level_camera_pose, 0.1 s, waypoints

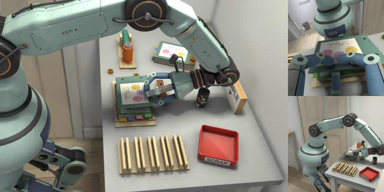R 54 699 687, -93 34 -14, 13 66 74, 6, tips 0 -13 132, 13 4 133, -6 3 145. Base. Camera 1558, 5 72 70, 100 -7 0
R514675422407534486513566574006t500500500i500500500m500500500 B500500500

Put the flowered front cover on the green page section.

R514675422407535487514565575009t500501500i498502500m516489487 B499500500
